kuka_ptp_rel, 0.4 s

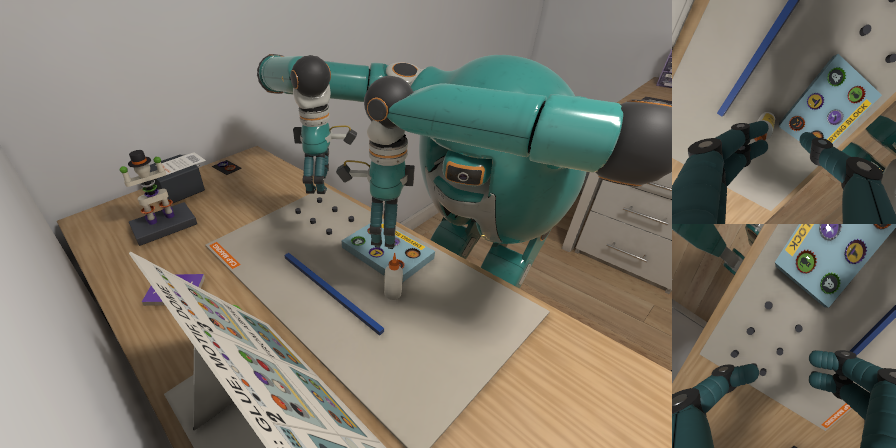R joints 111 69 -58 118 106 -101 36, 429 -160 118, -1 0 -100, 76 65 0, 47, tips 0 -33 129, 12 32 130, -12 32 130. L joints 132 56 -81 104 -69 90 -68, 461 66 127, 0 1 -100, -82 -57 0, 34, tips 0 26 145, 12 -25 146, -12 -25 146. Torso joints 382. Base. Camera 880 443 557, -51 -63 -59, -75 66 -5

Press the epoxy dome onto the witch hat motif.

R: PTP_REL {A1 -6.11, A2 17.43, A3 2.17, A4 1.44, A5 1.71, A6 1.68, A7 -16.17}
L: PTP_REL {A1 -1.15, A2 -7.75, A3 -2.48, A4 2.61, A5 -3.20, A6 -5.74, A7 8.79}
L: GRIP(34.3)
